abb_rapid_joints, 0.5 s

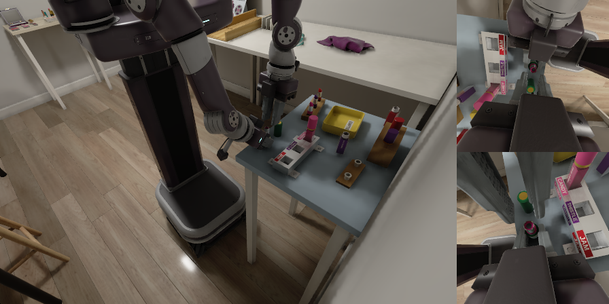R joints -19 55 72 34 87 42 -152, 391 82 20, -3 70 -71, 100 3 -1, 24. L joints -8 33 51 85 44 13 -123, 390 104 91, 0 -16 -99, -100 -4 1, 24. Torso joints 813. Base. Camera 761 -324 490, -59 43 -68, 63 77 -7
T_ROB_R: MoveAbsJ [-18.8,54.6,72.5,34.2,86.6,42.3,-152.2], vmax, fine, tool0;
T_ROB_R: g_MoveTo 24.1;
T_ROB_L: MoveAbsJ [-8.4,33.1,50.8,85.3,44.5,13.2,-122.8], vmax, fine, tool0;
T_ROB_L: g_MoveTo 24.4;
Set_torso [812.8];
Set_base [0.0,0.0,0.0];

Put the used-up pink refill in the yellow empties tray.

T_ROB_R: MoveAbsJ [-18.8,54.5,72.5,34.2,86.6,42.4,-152.3], vmax, fine, tool0;
T_ROB_R: g_MoveTo 0.3;
T_ROB_L: MoveAbsJ [-10.2,38.5,55.1,76.4,48.6,12.6,-125.2], vmax, fine, tool0;
Set_base [-0.1,0.1,0.0];
